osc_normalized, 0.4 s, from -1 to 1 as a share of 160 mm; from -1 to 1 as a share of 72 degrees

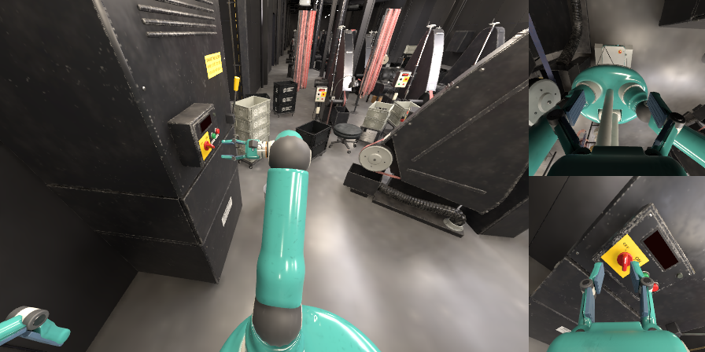R 302 -653 1202, 100 7 -3, 7 -64 76, 43. L 302 -37 1296, 0 0 -100, 0 -100 0, 96. Camera 72 -85 1555, 11 -77 -63, -99 -14 0

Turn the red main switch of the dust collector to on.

[0.032, -0.069, -0.034, 0.054, -0.017, -0.048, 0.10, 0.000, 0.000, 0.000, 0.000, 0.000, 0.000, -1.00]
